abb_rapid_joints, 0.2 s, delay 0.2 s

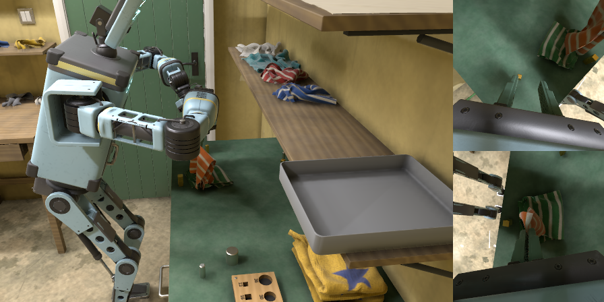R joints 107 33 -87 116 -86 80 -34, 392 -63 970, -10 22 -97, 90 44 1, 3. L joints 100 70 -92 139 -115 51 22, 399 186 952, 36 -46 -81, -79 -62 0, 38. Torso joints 449. Base. Camera 373 -1305 1600, 9 88 -47, 99 -10 0
T_ROB_R: MoveAbsJ [107.3,33.0,-87.5,115.9,-85.7,80.1,-34.0], vmax, fine, tool0;
T_ROB_R: g_MoveTo 3.5;
T_ROB_L: MoveAbsJ [99.9,70.4,-91.8,138.7,-115.1,50.9,22.3], vmax, fine, tool0;
T_ROB_L: g_MoveTo 38.2;
Set_torso [448.9];
Set_base [0.0,0.0,0.0];

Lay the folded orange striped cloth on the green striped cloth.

T_ROB_R: MoveAbsJ [107.7,29.2,-88.4,110.5,-86.8,81.6,-35.3], vmax, fine, tool0;
T_ROB_R: g_MoveTo 5.0;
Set_base [-0.1,0.0,0.0];
